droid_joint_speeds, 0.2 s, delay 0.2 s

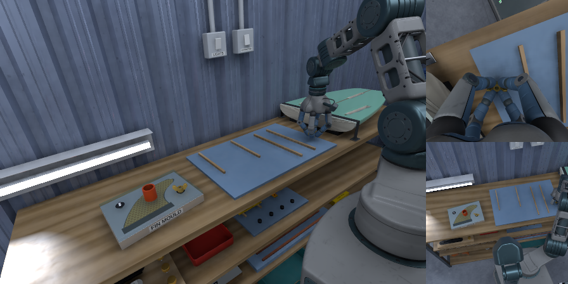R joints 80 -47 26 102 0 53 -50, 420 -380 40, 0 0 -100, 96 29 0, 14, tips 0 -16 156, 16 0 157, 0 16 156, -16 0 157. Torso joints 534. Base. Camera 27 457 445, 70 -56 -43, -66 -75 -10

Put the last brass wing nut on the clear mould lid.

[0.09, -0.52, -0.80, 0.65, 0.10, -0.41, 0.06, 1.00, 0.000, 0.000, 0.000, 0.000, 0.000, 0.000, 0.000, 0.000, 0.000, 0.000, 0.000, 0.000, 0.000, 0.000, 0.000, 0.00]
